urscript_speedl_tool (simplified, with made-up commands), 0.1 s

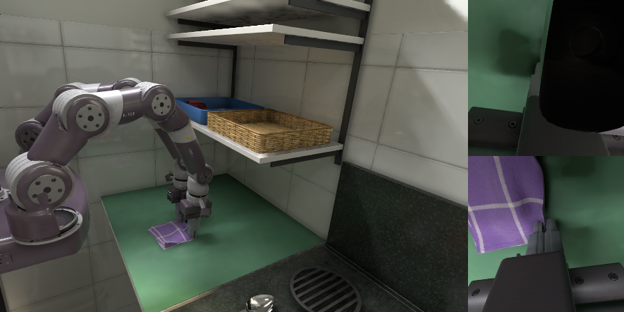R -106 560 808, -10 100 1, 82 7 56, 4. L -161 559 892, -4 99 -10, -83 -9 -55, 5. Base. Camera 1415, 2 33 95, 100 -6 0

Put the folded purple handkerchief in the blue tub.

right: speedl(in_tool([-0.001, -0.005, -0.008, 0.06, -0.01, 0.01]), a=5)
right: rq_move(255)
left: speedl(in_tool([0.003, -0.004, -0.008, -0.07, 0.01, 0.00]), a=5)
left: rq_move(255)
set_base([0.000, 0.000, 0.00])
